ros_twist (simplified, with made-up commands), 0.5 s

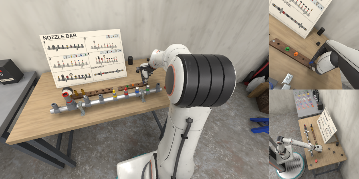R 647 -125 41, 0 0 -100, 100 0 0, 0, tips 21 50 176, 23 79 178, 9 62 99, -14 57 88, -29 56 79. Base. Camera 20 133 597, 69 -20 -70, -28 -96 0

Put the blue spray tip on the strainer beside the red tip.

twist: {linear: {x: -0.107, y: 0.084, z: 0.135}, angular: {x: 0.00, y: 0.00, z: 0.00}}
gripper: {position: 0.000}
thumb: {thumb_x: 0.000, thumb_y: 0.000, thumb_z: 0.000}
index: {index_x: 0.000, index_y: 0.000, index_z: 0.000}
middle: {middle_x: 0.000, middle_y: 0.001, middle_z: -0.012}
ring: {ring_x: -0.001, ring_y: 0.003, ring_z: -0.010}
little: {little_x: -0.002, little_y: 0.003, little_z: -0.009}
cmd_vel: {linear: {x: 0.000, y: 0.000}, angular: {z: 0.000}}
